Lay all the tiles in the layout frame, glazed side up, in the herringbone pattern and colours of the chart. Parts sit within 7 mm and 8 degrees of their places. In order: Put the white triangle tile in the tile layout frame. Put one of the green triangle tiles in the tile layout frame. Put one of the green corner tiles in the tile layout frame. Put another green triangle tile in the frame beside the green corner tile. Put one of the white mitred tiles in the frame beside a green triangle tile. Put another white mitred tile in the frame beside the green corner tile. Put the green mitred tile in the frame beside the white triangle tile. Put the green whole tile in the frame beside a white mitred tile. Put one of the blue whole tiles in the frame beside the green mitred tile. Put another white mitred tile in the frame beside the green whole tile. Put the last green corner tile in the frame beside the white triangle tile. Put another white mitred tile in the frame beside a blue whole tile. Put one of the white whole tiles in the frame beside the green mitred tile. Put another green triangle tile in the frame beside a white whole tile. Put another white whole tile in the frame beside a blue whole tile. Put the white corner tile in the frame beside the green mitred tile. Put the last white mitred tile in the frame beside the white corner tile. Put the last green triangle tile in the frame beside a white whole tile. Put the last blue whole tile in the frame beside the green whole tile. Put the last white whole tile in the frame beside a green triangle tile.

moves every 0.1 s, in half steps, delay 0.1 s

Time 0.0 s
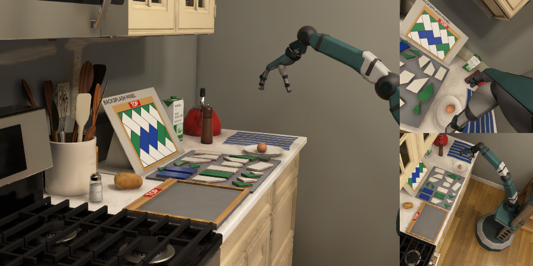C512 R576563783500600500417500556096t515488623i521606624m504606625e667551726

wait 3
Re505492497
hold
Re509480495
R500502500e509476493
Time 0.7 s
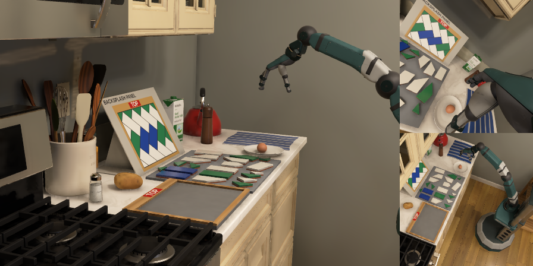C512 R576563783500600500417500556096t515488623i521606624m504606625e668550726

Re511472494
Re509474493
Re509472493
Re511470494
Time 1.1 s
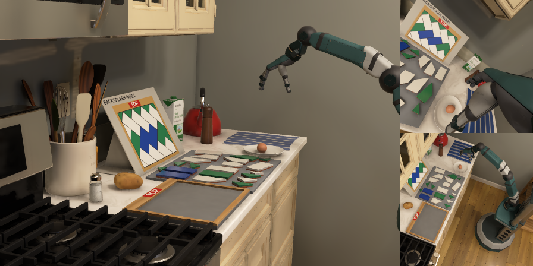C512 R576563783500600500417500556096t515488623i521606624m504606625e670545725

Re511466494
Re511464494
Re511462494
Re509460493
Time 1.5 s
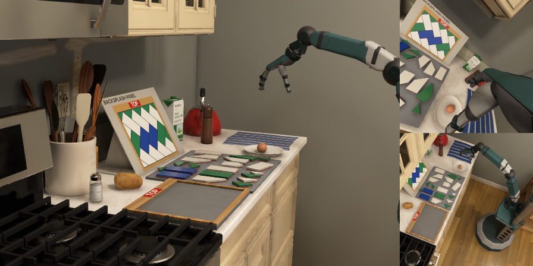C512 R576563783500600500417500556096t515488623i521606624m504606625e672538723

Re509458493
Re509458495
Re507456495
Re507456495
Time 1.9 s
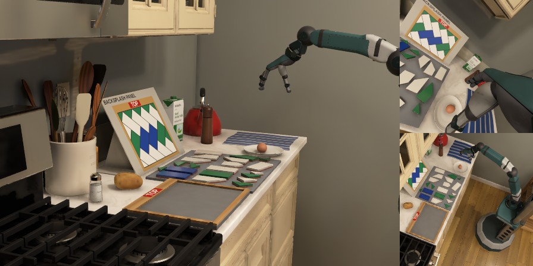C512 R576563783500600500417500556096t515488623i521606624m504606625e674530722

Re507454495
Re505454497
Re505454497
Re502456498
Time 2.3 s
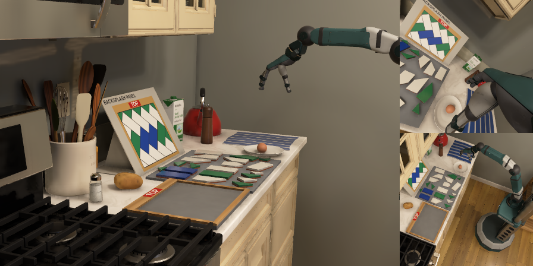C512 R576563783500600500417500556096t515488623i521606624m504606625e675520721

Re502458498
Re500458500
Re500458500
Re500458500
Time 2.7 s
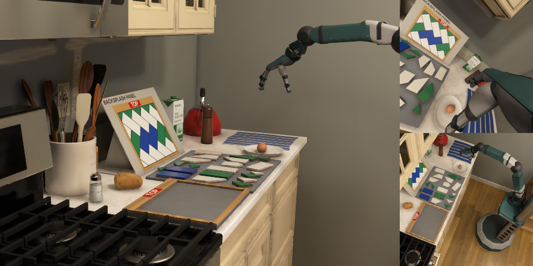C512 R575563783500600500417500556096t515488623i521606624m504606625e675511721

Re498458502
Re498458502
Re498460502
Re495462503
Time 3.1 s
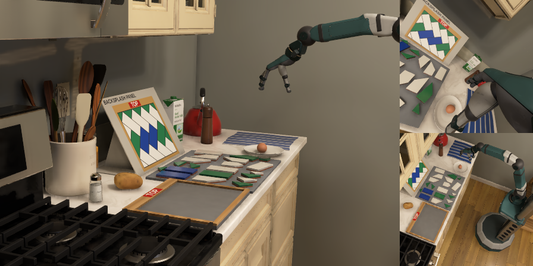C512 R575563783500600500417500556096t515488623i521606624m504606625e675502721

Re495462503
Re495462503
Re495462503
Re493462505
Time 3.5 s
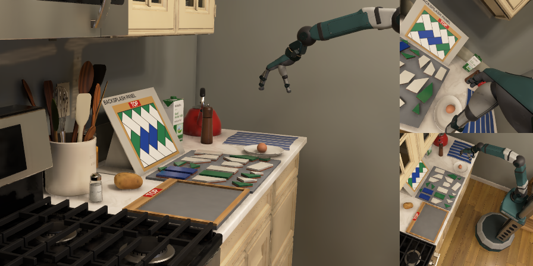C512 R575563783500600500417500556096t515488623i521606624m504606625e674494722

Re493462505
Re491462505
Re491462507
Re491462507
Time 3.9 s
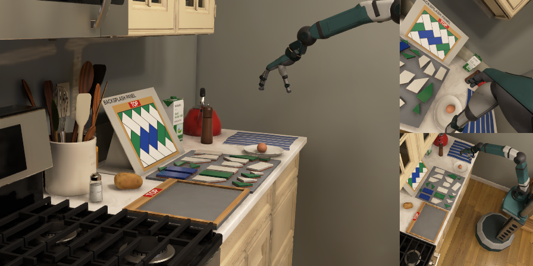C512 R575563783500600500417500556096t515488623i521606624m504606625e672486723

Re491464507
Re491466507
Re489466506
Re489466508
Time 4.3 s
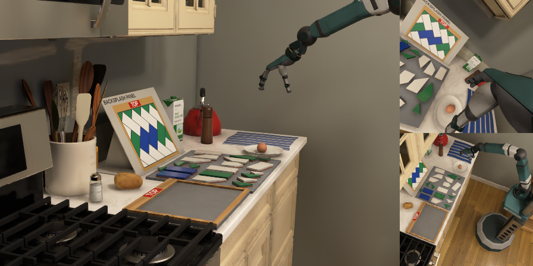C512 R575563783500600500417500556096t515488623i521606624m504606625e670479725

Re489466508
Re489468508
Re489472506
Re491476507
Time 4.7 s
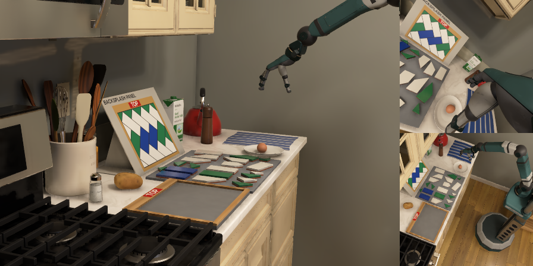C512 R575563783500600500417500556096t515488623i521606624m504606625e667472726

Re493480505
R500498500e493482505
Re493482505
Re493484505
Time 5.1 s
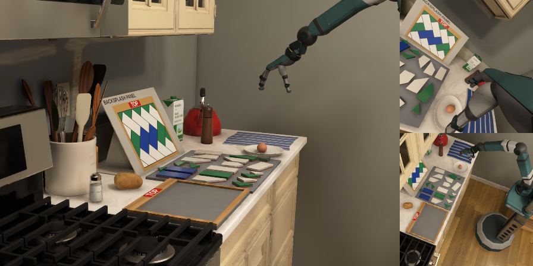C512 R575563783500600500417500556096t515488623i521606624m504606625e665467728

hold
R502498500e496490501
Re496488501
hold
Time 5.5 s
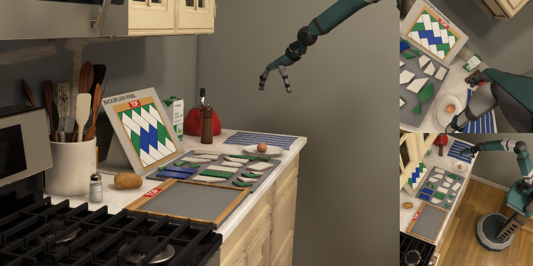C512 R576563783500600500417500556096t515488623i521606624m504606625e664465728

R500500500
Re498496502
hold
hold
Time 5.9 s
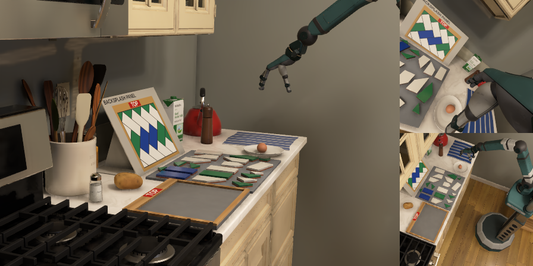C512 R576563783500600500417500556096t515488623i521606624m504606625e664463729

hold
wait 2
Ri499500500m500491500
Ri497500500m500470494
Ri495500500m501448474
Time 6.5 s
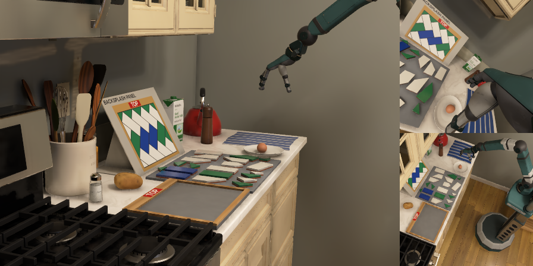C512 R576563783500600500417500556096t515488623i521606624m504604625e664463729

Ri495500500m502450454
Rm502471458
Rm501491476
hold
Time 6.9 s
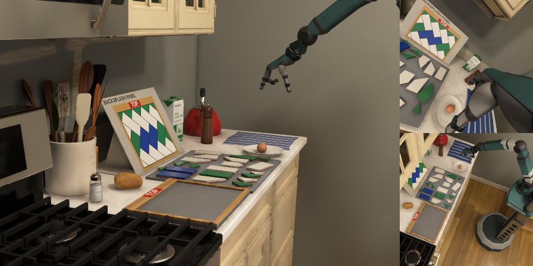C512 R576563783500600500417500556072t515488623i516605624m506545583e664463729

Rm500500498
Rm500500499
hold
Rt500503501i500494501
R505502497494506499500t500512502i500483502
R511504492486514496500t500511501i500484501
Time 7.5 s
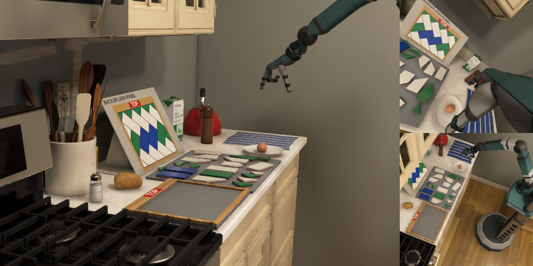C512 R576563783500600500417500556071t515488623i515604624m506544575e664463729

R521514483475524492500t500512500i500487500
R528526476466536487500t500509500i500489500
R535542471462544484500t500511500i500488500
R537554469462548482500t500512500i500495500
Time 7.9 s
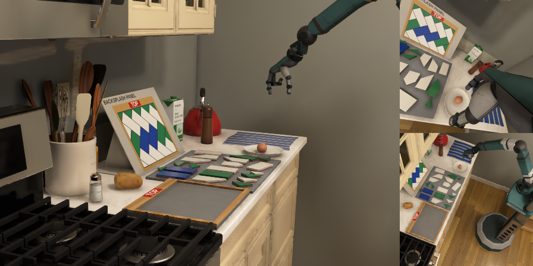C512 R580566779504598483428515568046t515503625i515584625m506544575e663464729

R539564468463552478500t500510500i500496500
R540570466465552477500t500499500i500497500
R540574466469552475500t500501499i500492499m500500498
R542576466472554471500t500503500i500499500m500500499
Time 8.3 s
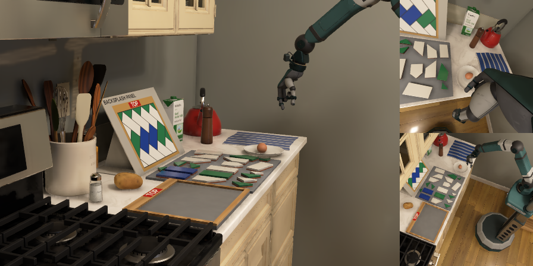C512 R588578771506589455460543581032t515514625i515577625m506544575e659468732

R542580464474554470500m500500501
R540580462478554468500t500502500i500501500m500500501
R540578462481554465500t500502500i500501500
R542576460485552463500
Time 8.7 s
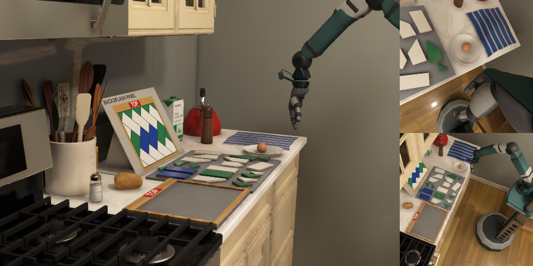C512 R596595763502578438504562578028t515516625i515575625m506544574e652476736

R542574460488552460500
R541568458492550458500
R537556457496546457500
R537544459500542458500
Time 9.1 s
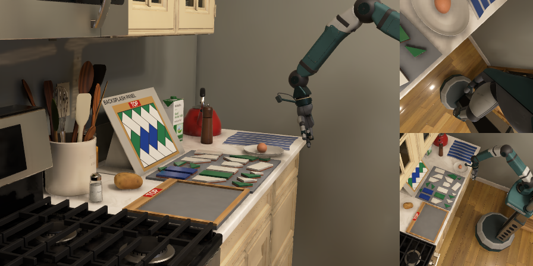C512 R605610754498572431550561562027t516517625i515575625m506544574e645487739

R531530466501534464500
R524516475502524472500
R512504486502514484500
hold
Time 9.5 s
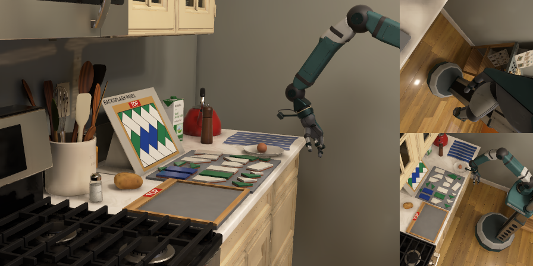C512 R612617747499573432577544546027t516517625i515575625m506544574e640495739

R500500498500500498500
R500500500
hold
hold
